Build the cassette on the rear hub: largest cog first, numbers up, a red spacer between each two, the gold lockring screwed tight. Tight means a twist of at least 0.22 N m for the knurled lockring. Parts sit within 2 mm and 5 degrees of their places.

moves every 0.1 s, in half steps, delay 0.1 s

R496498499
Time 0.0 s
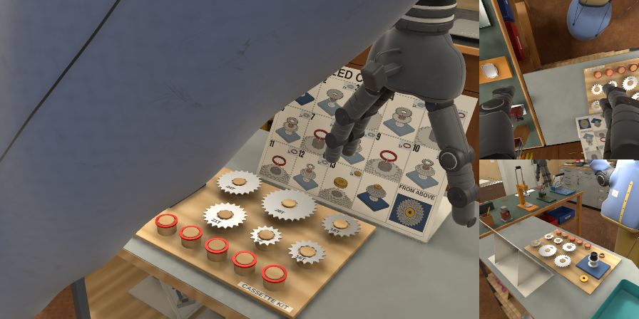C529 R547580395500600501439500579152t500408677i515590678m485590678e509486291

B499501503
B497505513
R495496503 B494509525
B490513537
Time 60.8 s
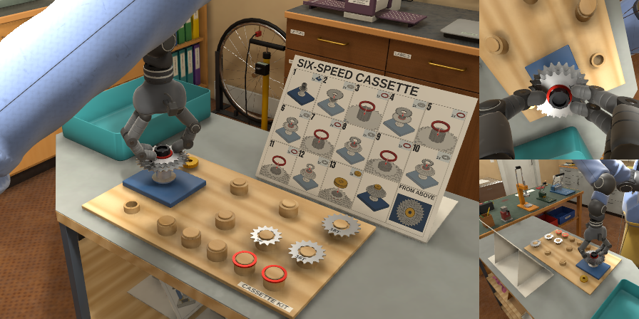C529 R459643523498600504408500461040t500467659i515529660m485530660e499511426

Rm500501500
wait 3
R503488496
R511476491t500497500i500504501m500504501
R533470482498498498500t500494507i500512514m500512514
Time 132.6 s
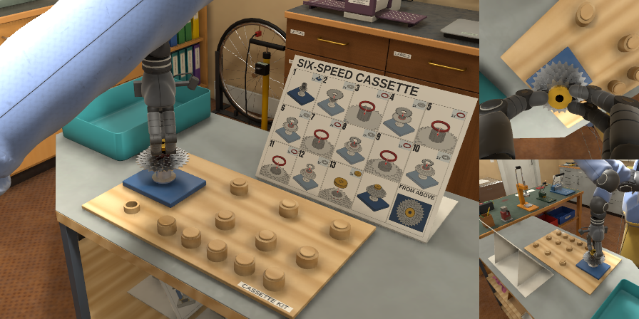C529 R458639523500600500511500401032t500471658i515525660m485525661e498513428

R500498500500596500500
R500498500500598500500e516526504
R500498500500598500500
R500498500500596500500
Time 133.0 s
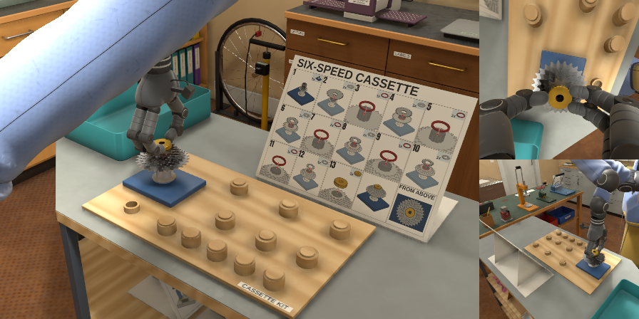C529 R459639523500600501442501419032t500471658i515525660m485525661e501517429

R498498500500596500500e514524504
R498498498500596500500
R500498498500596500500e512524504
R498498498498596498500
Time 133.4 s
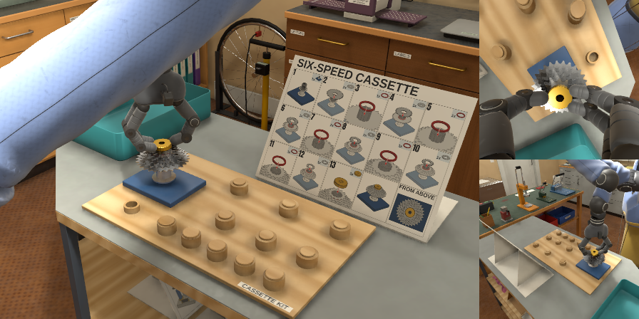C529 R459639523500600501403500477032t500471658i515526660m485526661e504521428

R498498498498598500500e511524506
R498498498500598500500
R498498498500596500500
R498498498500596498500e510522503
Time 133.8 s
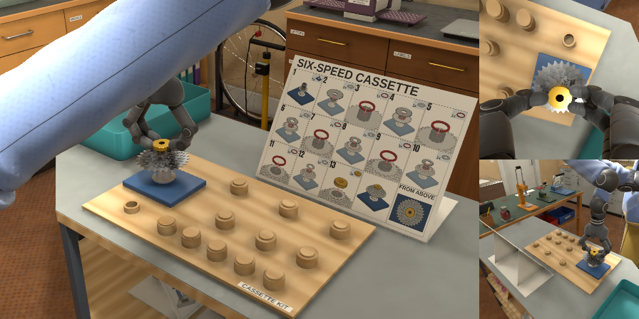C529 R459639523500600500412500548032t500471658i515526660m485525661e506525429

R498498498500598498500
R498498500500594500500
R496498497500590500500e510520503
R496498497500592500500e506510501
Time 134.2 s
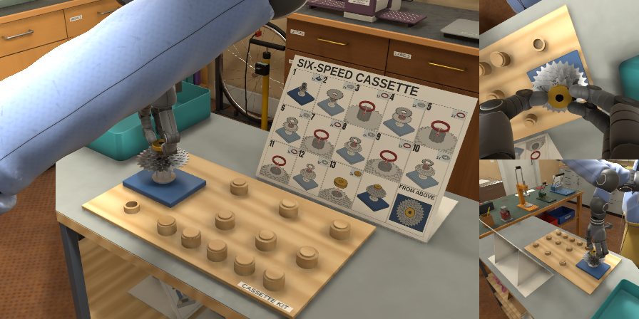C529 R459639523500600500465500594032t500471658i515525660m485525661e507528429

R498498500500592500500
R496498499500594498500t500504498i500496498m500496498
R496498497500576498500t500502499i500498499m500498499
R496498497500546500500t500499500i500501500m500501500e494488497
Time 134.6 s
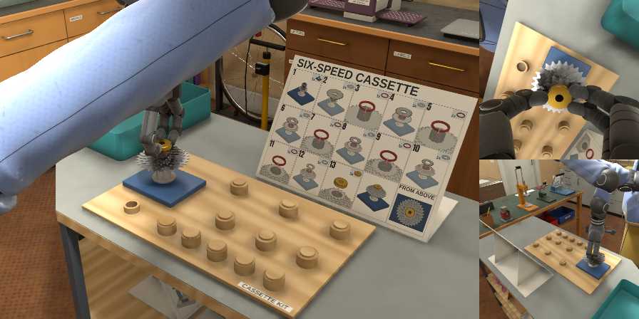C529 R458639523500600500532500595032t500471658i515525660m485525660e508529430

R498496498500494500500t500498500i500502500m500502500
R498496498502440500500t500497500i500503500m500503500
R498496498502412502500t500496500i500504500m500504500
R498496498500404500500t500496501m500504500
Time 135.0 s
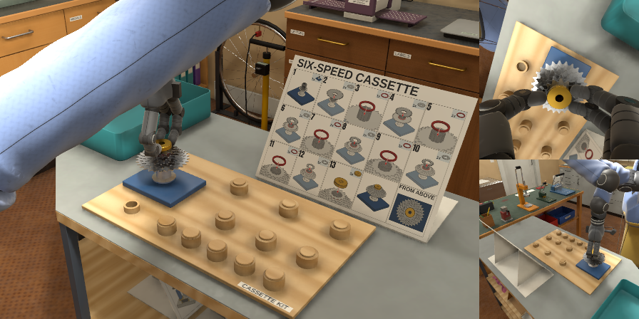C529 R458639523500600500516500599037t500468658i515528660m485528660e506525429

R498496500500404500500t500499500
R498496500500402500500i500502500m500502500e494488501
R498496500500402500500
R498498498500406500500t500501500
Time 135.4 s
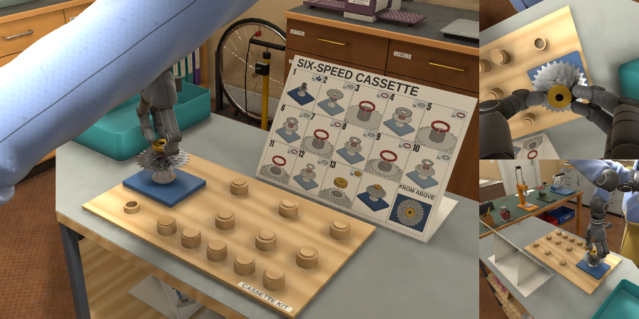C529 R459639523500600500446500584043t500466658i515531660m485531661e504521428

R498498498500410500500e492490501
R498496500500414500500e500502502
R498496500500410500500e502506502
R498496500500406500500
